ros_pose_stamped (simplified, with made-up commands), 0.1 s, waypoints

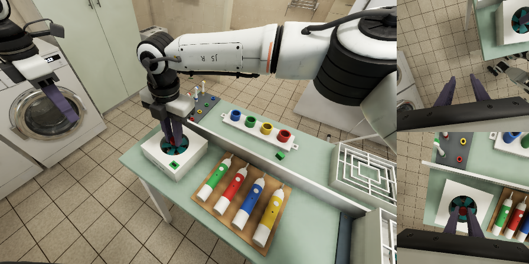R 456 100 929, 0 0 -100, -44 -90 0, 23. L 474 400 1004, 0 0 -100, -59 -81 0, 45. Base. Camera 147 5 1322, 66 4 -75, 7 -100 0
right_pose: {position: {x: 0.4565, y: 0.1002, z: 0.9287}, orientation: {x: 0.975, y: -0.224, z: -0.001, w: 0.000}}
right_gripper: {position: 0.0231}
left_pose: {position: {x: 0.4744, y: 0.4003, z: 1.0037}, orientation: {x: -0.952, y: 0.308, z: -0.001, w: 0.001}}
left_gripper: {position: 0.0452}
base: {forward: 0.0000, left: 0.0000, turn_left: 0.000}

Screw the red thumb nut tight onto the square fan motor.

right_pose: {position: {x: 0.4567, y: 0.1001, z: 0.9248}, orientation: {x: 0.894, y: -0.449, z: -0.001, w: 0.000}}
right_gripper: {position: 0.0004}
left_pose: {position: {x: 0.4757, y: 0.4010, z: 1.0027}, orientation: {x: -0.950, y: 0.312, z: -0.001, w: 0.001}}
base: {forward: 0.0005, left: 0.0000, turn_left: 0.000}
